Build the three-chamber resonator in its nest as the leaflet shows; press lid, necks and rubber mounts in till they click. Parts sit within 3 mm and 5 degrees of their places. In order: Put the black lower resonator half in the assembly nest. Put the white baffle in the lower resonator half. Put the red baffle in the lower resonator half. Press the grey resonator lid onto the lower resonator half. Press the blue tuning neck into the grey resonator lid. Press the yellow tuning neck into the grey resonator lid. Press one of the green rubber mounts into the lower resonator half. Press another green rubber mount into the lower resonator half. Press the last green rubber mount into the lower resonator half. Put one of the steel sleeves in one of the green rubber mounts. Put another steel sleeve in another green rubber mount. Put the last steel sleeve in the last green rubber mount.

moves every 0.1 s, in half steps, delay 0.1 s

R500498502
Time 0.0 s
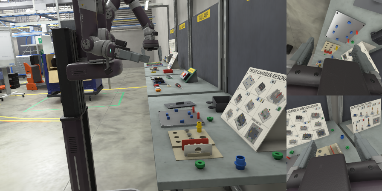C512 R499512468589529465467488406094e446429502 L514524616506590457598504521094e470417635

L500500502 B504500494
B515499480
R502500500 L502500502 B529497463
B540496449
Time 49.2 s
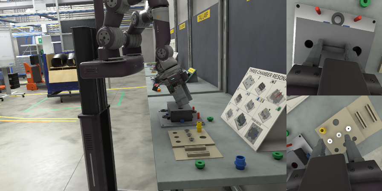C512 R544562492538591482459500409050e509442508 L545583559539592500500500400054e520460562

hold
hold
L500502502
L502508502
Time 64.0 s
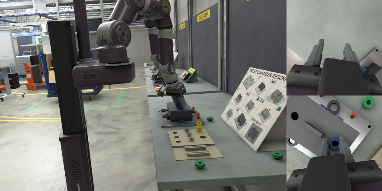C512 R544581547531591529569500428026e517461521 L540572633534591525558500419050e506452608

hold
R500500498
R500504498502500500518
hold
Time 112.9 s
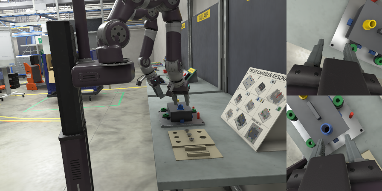C512 R544575533522587544589500455042e525456505 L521577595537592511528500404050e510456591

R498512430494538502500 L479476603504460498500
R496512428494538504500 L477478603504460498500
R496512430494538504500 L477482605504460498500
R496514430494538502500 L479484603504460498500
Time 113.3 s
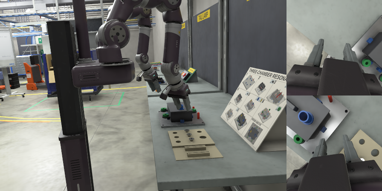C512 R544577519531589534573501432042e526457499 L517572618534591522555499416050e500451605

R494516430494538502500 L479494591504464498500
R494516430494538504500 L484502575504470500500
R494516430496538506500 L490504543502482500500
R496518430496538504500 L495500514
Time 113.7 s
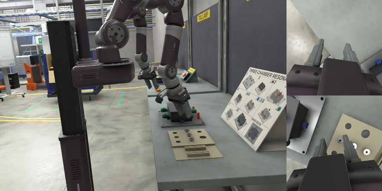C512 R543581504536591522552500414042e528460493 L513572636529591531573500431050e493450614

R494518430496538504500 L498498500502498500500
R492520430496538506500 L498498498
R492520432496538506500
R495522434496538504500
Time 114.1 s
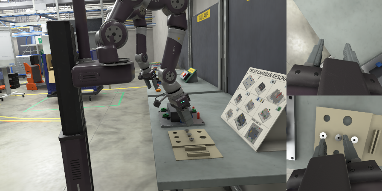C512 R543585490536593511526501404042e530463485 L513572636529590531574500433050e493450615

R495526440498536504500
R493526450498532504500
R494516470498520502500
R497506488
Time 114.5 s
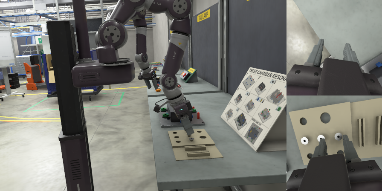C512 R542591478534594501502500400042e533469477 L513572636529590532574500433050e493450615

hold
hold
hold
hold
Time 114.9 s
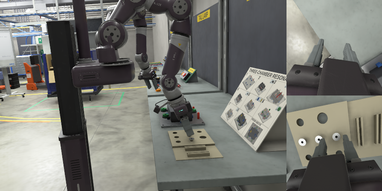C512 R542591478535594500501500400042e533469477 L513572637529590532574500433050e493450615

hold
R500498496
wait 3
R504506496
R510512491
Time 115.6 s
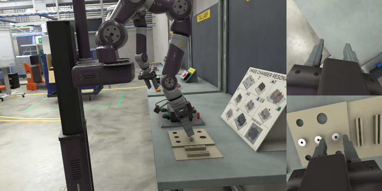C512 R542591477535594500501500400042e533469476 L513572636529590532574500433050e493450615

R510518493
R508524498
R504522498
R502516498
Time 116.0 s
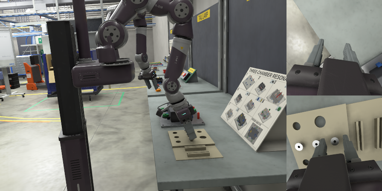C512 R545595476535594500501500400042e534473475 L513572636529590532574500433050e493450615

hold
hold
R498498500500500500476
hold
